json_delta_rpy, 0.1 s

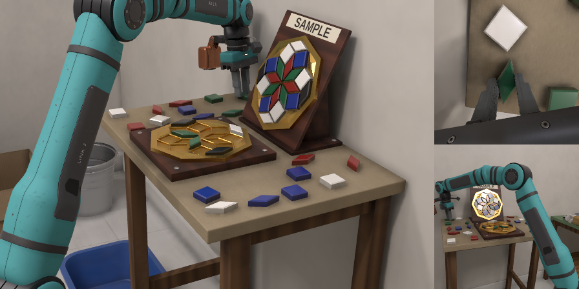R 798 435 22, 5 -14 -99, -94 -34 0, 25. Camera -67 -995 579, 44 80 -40, 88 -48 1

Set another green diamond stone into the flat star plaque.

{"arm": {"position": {"x": -7.4, "y": -7.1, "z": 14.3}, "rotation": {"roll": 0.0, "pitch": 0.0, "yaw": -1.0}, "grip": 0.00}}
